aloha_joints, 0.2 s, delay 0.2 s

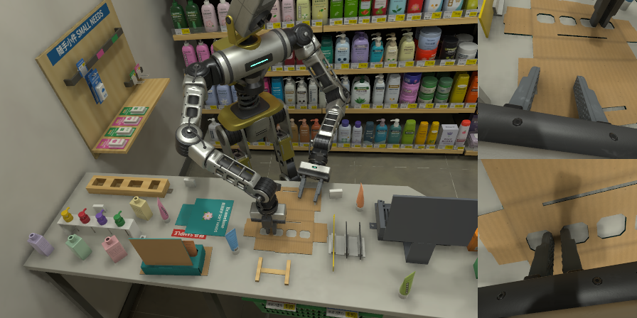R joints 80 35 -102 66 89 -70 -109, 540 -254 12, 0 0 -100, 64 77 0, 11. L joints 31 18 -57 89 -142 30 -3, 497 -71 17, 51 -71 -48, -81 -59 0, 46. Torso joints 466. Base. Camera 1182 -551 1027, -69 25 -68, 47 87 -15
[0.533, 0.315, -1.002, 1.545, -2.487, 0.532, -0.056, 0.42, 1.389, 0.619, -1.782, 1.152, 1.560, -1.218, -1.900, 0.10, 0.466, 0.000, 0.000, 0.000]

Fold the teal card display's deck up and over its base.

[0.529, 0.307, -1.015, 1.505, -2.473, 0.499, -0.078, 0.42, 1.426, 0.650, -1.828, 1.297, 1.419, -1.182, -1.738, 0.08, 0.465, 0.000, 0.000, 0.000]
